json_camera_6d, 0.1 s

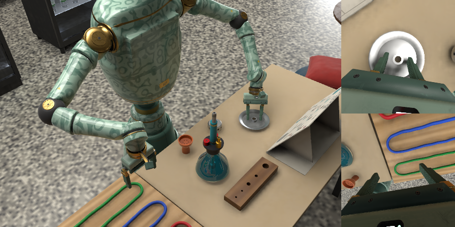R -106 220 1264, 6 74 67, -70 51 -51, 110. L 412 20 1729, 0 97 25, -99 -2 10, 51. Base. Camera 1213, -6 -74 -67
{"right": {"position": [-0.106, 0.220, 1.264], "rotation": [0.716, 0.434, -0.547, -0.696, 0.509, -0.507], "gripper": 0.110}, "left": {"position": [0.412, 0.020, 1.729], "rotation": [-0.101, 0.254, -0.962, -0.995, -0.022, 0.099], "gripper": 0.051}, "base": [0.000, 0.000, 0.000]}

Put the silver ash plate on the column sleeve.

{"right": {"position": [-0.106, 0.221, 1.264], "rotation": [0.716, 0.434, -0.547, -0.696, 0.509, -0.507], "gripper": 0.110}, "left": {"position": [0.412, 0.019, 1.729], "rotation": [-0.102, 0.254, -0.962, -0.995, -0.021, 0.100], "gripper": 0.011}, "base": [0.000, 0.000, 0.000]}
